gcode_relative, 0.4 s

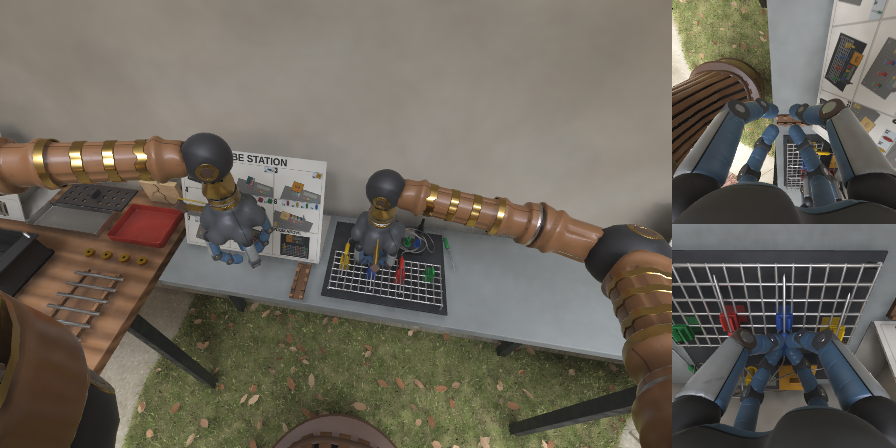R 598 -9 59, 9 0 -100, 70 71 6, 7, tips 0 -13 177, 15 2 178, 2 14 177, -13 -2 177. L 483 292 169, 2 -1 -100, 71 70 0, 29, tips 0 24 179, 25 0 179, 0 -24 179, -24 0 179. Base. Camera 113 15 769, 63 11 -77, 17 -99 0

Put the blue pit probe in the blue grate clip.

T1 G91 G1 X0.2 Y-0.2 Z-7.6 A0.0 B-0.3 C-0.5 S0.0
T1 M100 (thumb) 0.0 1.0 -0.7
T1 M100 (index) -1.9 0.0 -1.5
T1 M100 (middle) 0.3 -2.1 -0.9
T1 M100 (ring) 2.4 -0.1 -2.0
T2 G91 G1 X0.0 Y0.0 Z0.0 A0.0 B0.0 C0.0 S29.0
